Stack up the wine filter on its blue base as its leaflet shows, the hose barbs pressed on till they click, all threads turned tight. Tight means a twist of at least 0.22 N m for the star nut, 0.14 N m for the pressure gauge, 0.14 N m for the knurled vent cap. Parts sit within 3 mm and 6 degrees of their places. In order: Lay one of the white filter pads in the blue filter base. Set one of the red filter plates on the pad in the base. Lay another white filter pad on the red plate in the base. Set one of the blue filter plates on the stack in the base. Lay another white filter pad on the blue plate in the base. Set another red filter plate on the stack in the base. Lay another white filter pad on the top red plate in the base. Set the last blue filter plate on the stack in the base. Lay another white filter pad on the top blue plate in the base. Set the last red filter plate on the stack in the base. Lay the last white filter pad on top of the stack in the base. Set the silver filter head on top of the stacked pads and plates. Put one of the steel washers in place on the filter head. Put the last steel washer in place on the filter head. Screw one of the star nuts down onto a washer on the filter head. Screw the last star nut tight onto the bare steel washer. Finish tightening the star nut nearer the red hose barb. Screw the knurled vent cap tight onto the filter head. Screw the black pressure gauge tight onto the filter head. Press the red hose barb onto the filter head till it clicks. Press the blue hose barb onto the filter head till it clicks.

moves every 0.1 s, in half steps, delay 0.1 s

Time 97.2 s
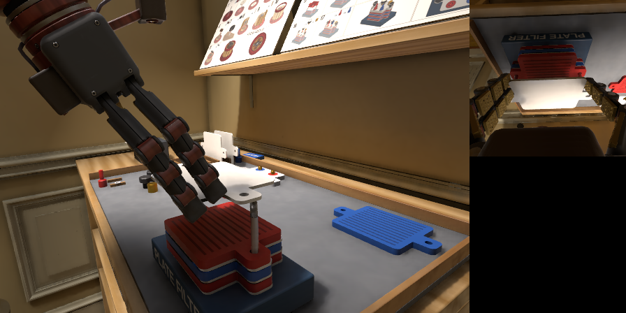C513 R485525325542587526447500585119e475363313

Re547512520
Re547512520
R497496497
Re549512520
R497498497
Re549514520
Re549512520
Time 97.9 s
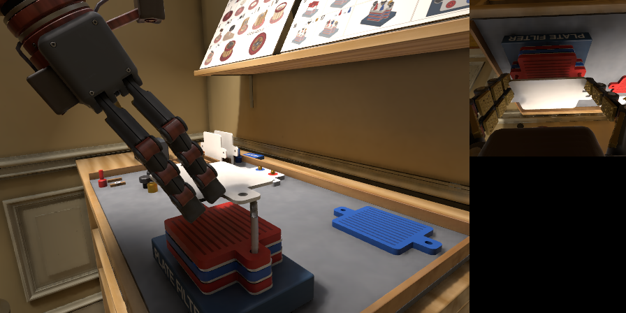C513 R485525325542587526447500585119e475363313

Re547510520
Re547510520
Re547510520
Re547510520
Re547510520
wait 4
R503502500
R504510501
R503516503
R501518501
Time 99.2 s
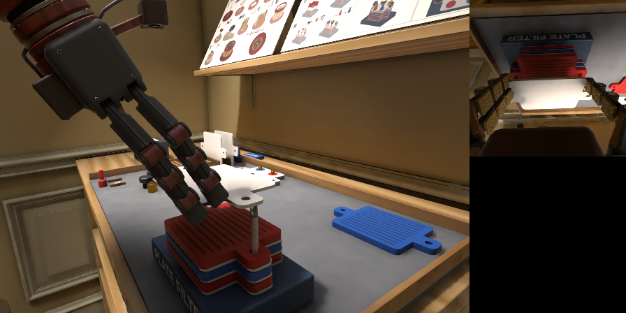C513 R486527326543586527447500585119e476366313

R503518503
R507524504499500504500
R506524505498498506500
R504518504498498506500
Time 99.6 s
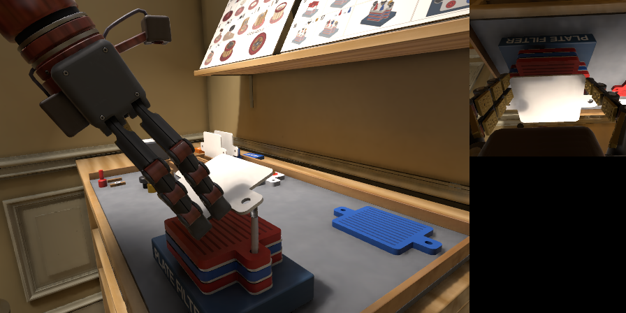C513 R487531326542587526447501585120e479369315

hold
Re541508515
Re541508515
Re541508515
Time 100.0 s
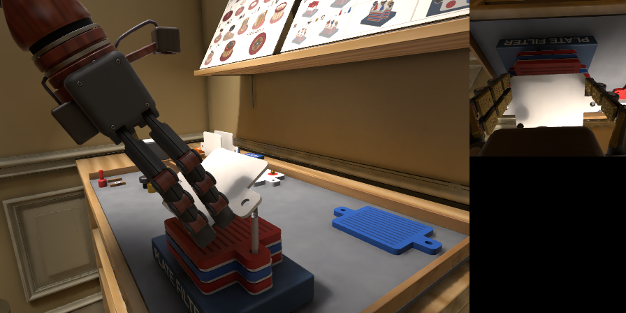C513 R487533327541588525447500585119e480371316

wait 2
R499496499497500503500
R497496497496500504500
R496496496495500506500
R496496496496500504500
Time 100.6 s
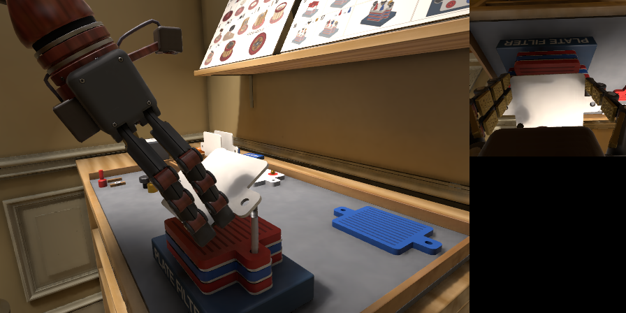C513 R487532327539589524446501584119e480369316

Re538502515
Re539506513
Re542508513
Re542508513
Re542508513
Re540508512
Re540508512
Re540508512
Re540508512
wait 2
R499476499499492499500
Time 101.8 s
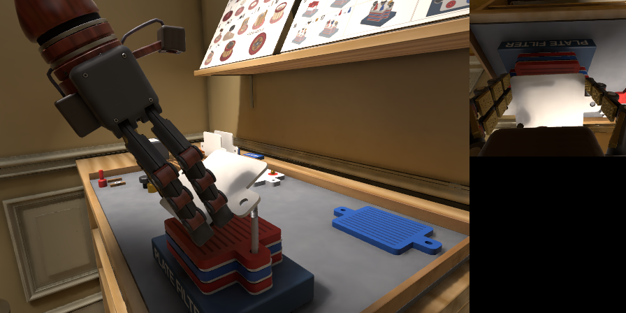C513 R487532326538590523446501584119e479368317

R500456500494486498500
R506438502496482499500
R507434504499482499500
R512438505500484500500e448436468
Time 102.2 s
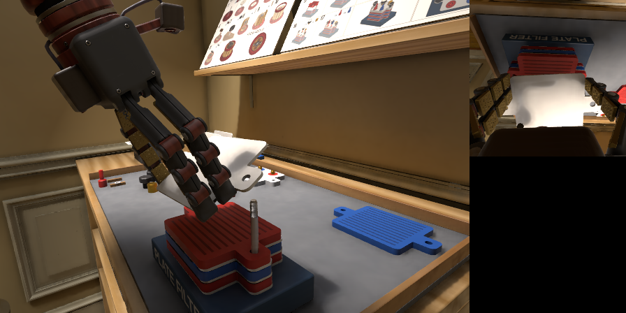C513 R487525327537590523440504580119e473360315

R510452504500488500500e456454474
R506472502e475476486
Re496492496
hold
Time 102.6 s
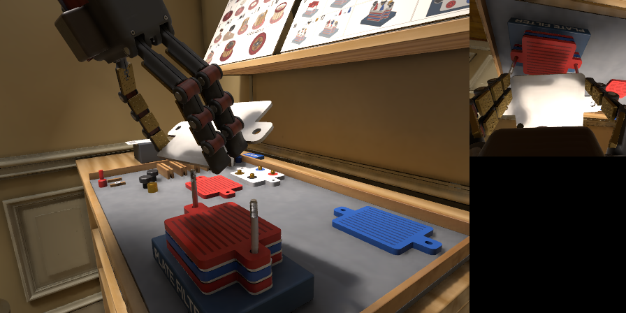C513 R489515328535590526433504574119e464349310

hold
R501498499488480492500
R501498499474458485500
R503498500460436478500
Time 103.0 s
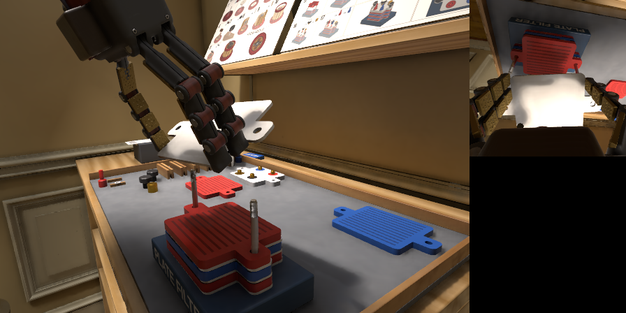C513 R489516328535590525427510568119e463349311

R504498501453422474500
R504498501452412476500
R504498501456406480500
R506496500458404484500
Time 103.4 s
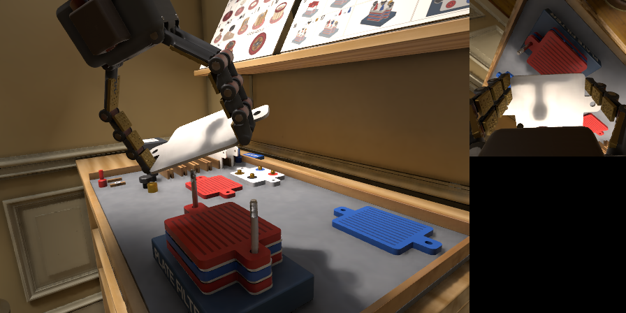C513 R490516329539591517409535520119e461349316

R506498500459404485500
R504498501461404484500
R504498501461404484500
R504498501461402484500
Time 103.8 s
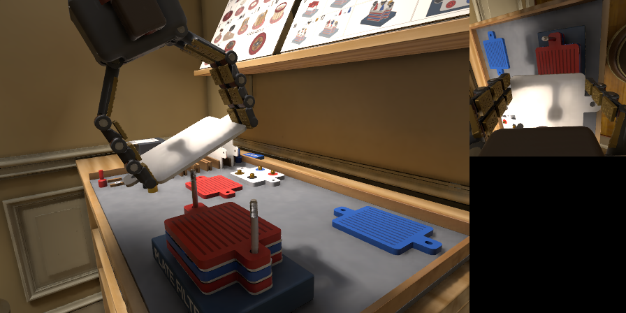C513 R491516329537591516424540448119e460349316

R504498501462402485500
R504498501462402485500
R506498500462404485500
R504498501462406485500
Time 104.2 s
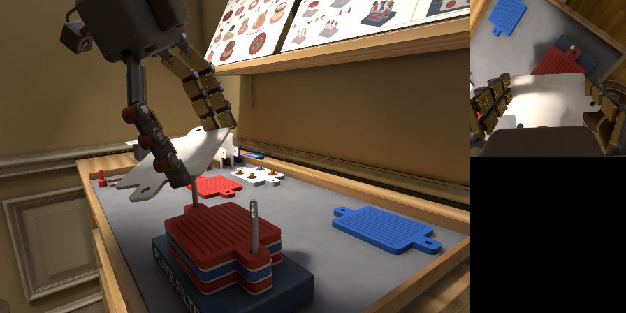C513 R493516330536592515491520402119e460348316

R504498501467412486500
R503496500474432490500e506500505
R501496499483454493500
R501496499491476495500
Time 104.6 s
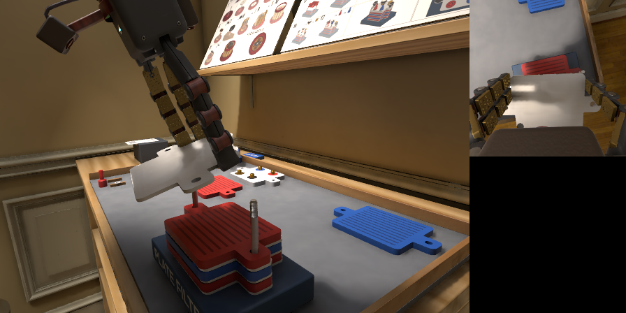C513 R494516331535593515541499409119e460348316

hold
R499498499500498500500
hold
hold
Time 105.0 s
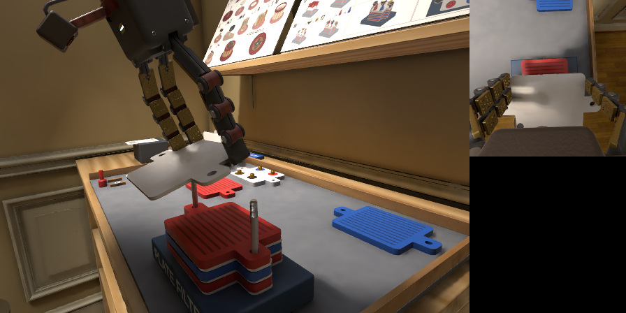C513 R494516331535593515551494414119e461348317

R510498504496500507500
R520500510493500517500
R529500515490500520500
R529502515490500520500
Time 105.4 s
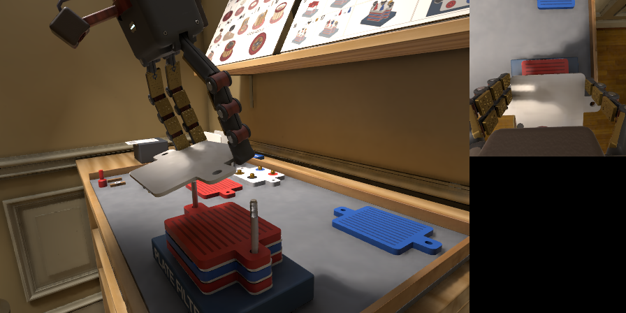C513 R496516332530595513552495415119e461348317

R525502520491500522500
R529500518491500522500
R532500518489500522500
R535500518486500525500
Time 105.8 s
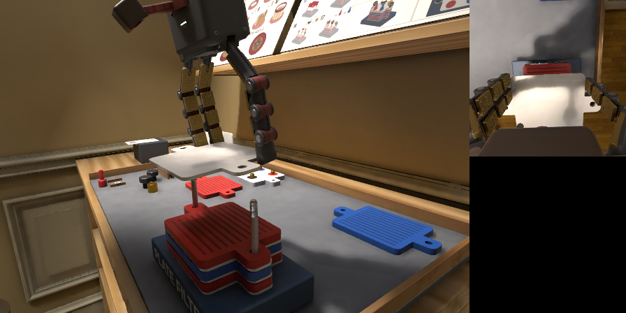C513 R502517336515599506553498415119e464349319

R528508517491500519500
R515522510503500503500
R501530501509500490500
R497524495509500487500
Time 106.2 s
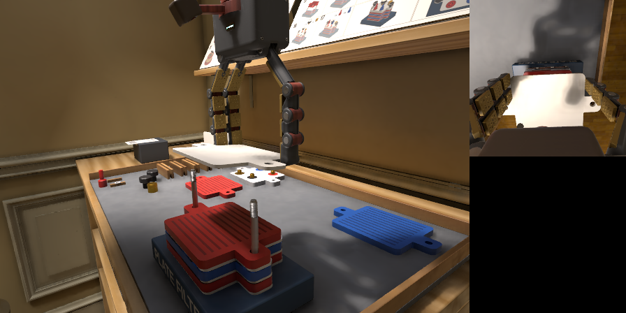C513 R508520340502600501553500415119e469354322

R497514495506500490500
hold
hold
hold
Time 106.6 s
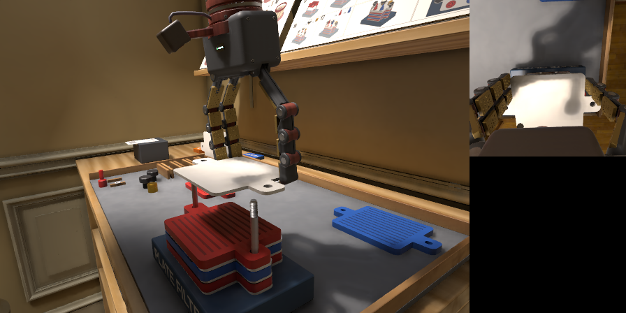C513 R508524339510599505553500415119e470356322

hold
hold
hold
hold
R500496497
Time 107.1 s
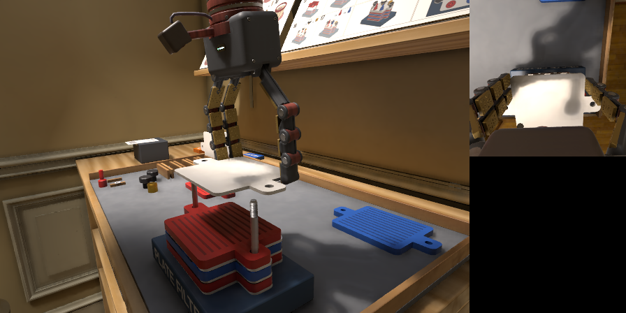C513 R508524339510599505553500415119e470356322

hold
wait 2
R488500489
R479502484
R476502482
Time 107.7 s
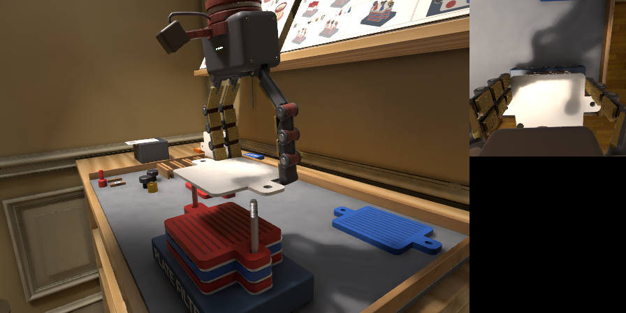C513 R507525339509599505553500415119e470356322

R481500486
R490500491
hold
hold
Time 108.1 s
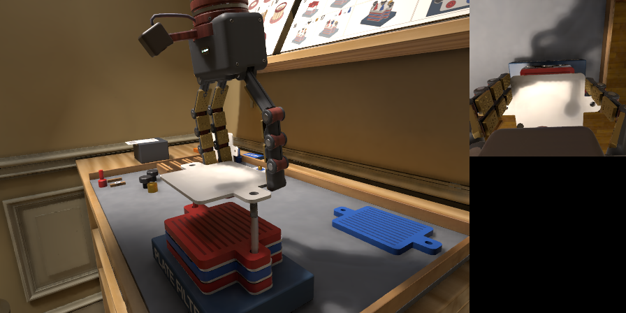C513 R504525337510599505553499415119e469356321

hold
hold
R497502497
R497506497
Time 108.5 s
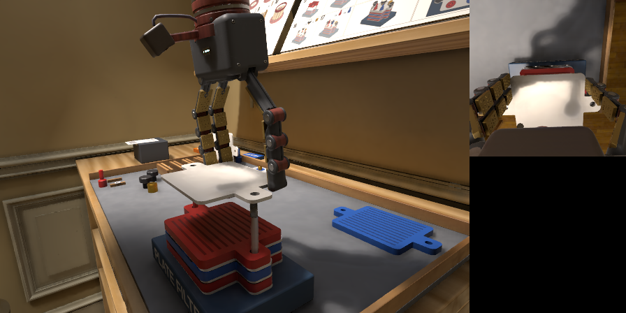C513 R504525337510599505553499415119e470356321

R497508497501500501500
R500506497
R500506497
R498508496
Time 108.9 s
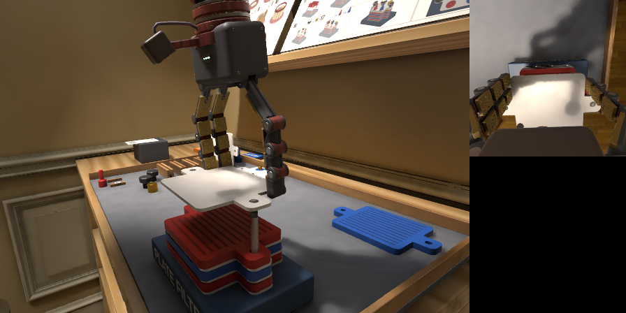C513 R504527337509599506553500415119e470358321

R497508497
R497508497
R499506499
R498508496
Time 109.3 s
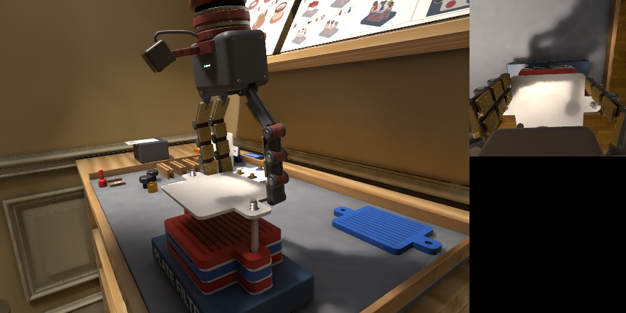C513 R503530337509599506553500415119e471360322

R500506497
R498508496
Re520506510
hold
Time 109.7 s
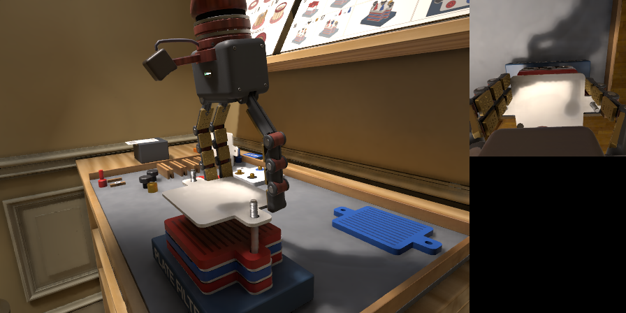C513 R504531337509599506553500415119e471362322

hold
hold
R498508496503500497500
R498520496504500493500
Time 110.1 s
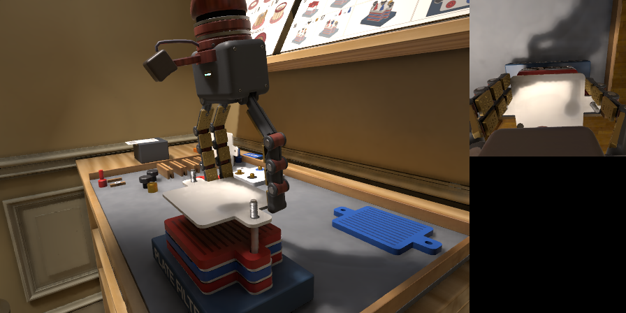C513 R504532337509599506553500415119e472362322

R497524497505500491500
R497522497505500491500
R497518497507500493500
R497512495
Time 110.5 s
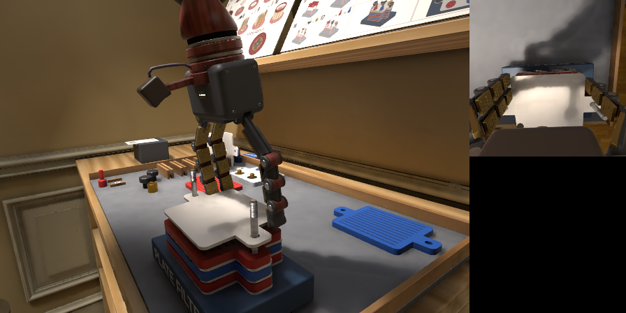C513 R504537337515599509553500415119e464369318

R498502496503500497500
hold
hold
R497496497500500500513
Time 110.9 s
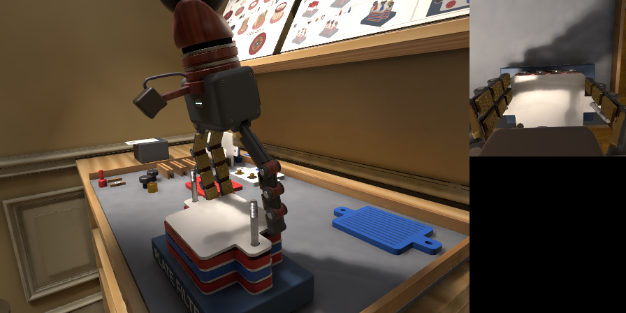C513 R504538337516598510553500415119e459372316

hold
hold
hold
hold
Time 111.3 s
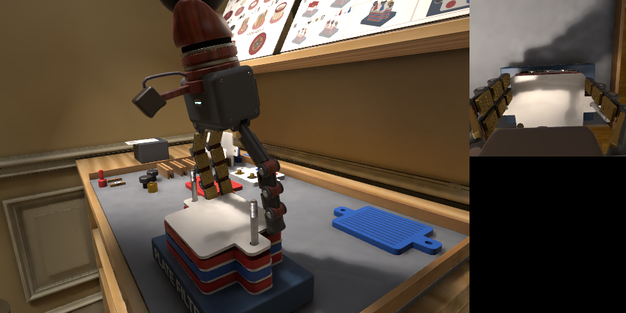C513 R504538337517598510553500415120e458372316

hold
hold
hold
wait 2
R509476502
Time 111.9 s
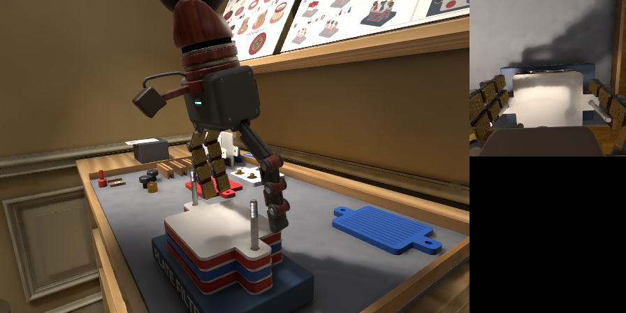C513 R504538337516598510553500415132e458372316

R523460510
R554472521499500501500
R578504529499500504500
R600526535499500504500e586538533
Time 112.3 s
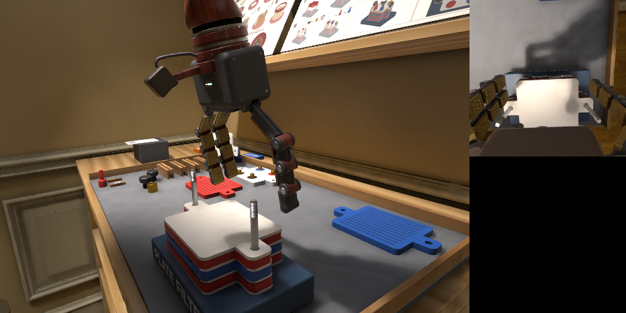C513 R509533339517598510553500415132e464367318

R607528536497500503500e565554523
R606522535499500501500e552558520
R603520535500500500500e552562520
R600522535499500501500
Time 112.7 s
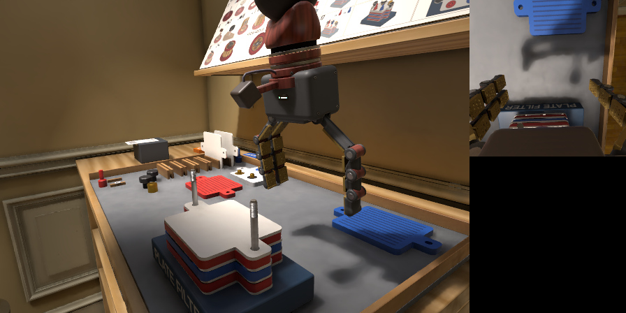C513 R530539346513599508553500415132e478376323

R597522535
R578518526500500500500
R552512517
R526502507
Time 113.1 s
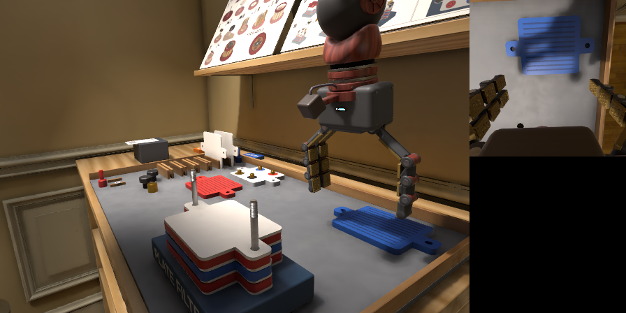C513 R551545354511599507553500415132e488389326

R507496501
hold
R497496497500500500500
hold
